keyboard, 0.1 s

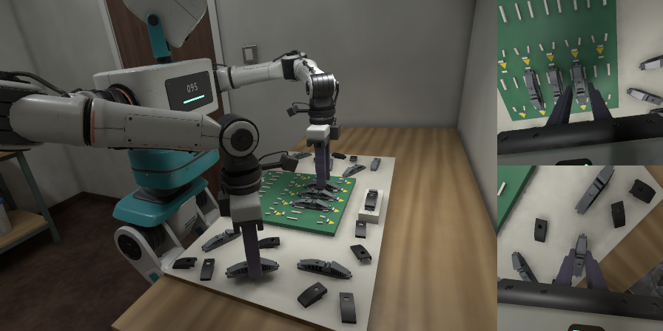R -35 383 443, 0 100 0, 7 0 -100, 22. L 169 369 752, 0 100 0, 47 0 88, 34. Base. Camera 426, -5 37 93, 99 12 0

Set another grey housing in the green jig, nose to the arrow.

R> d1 r10 w4 x22 L> d4 r7 w3 q1
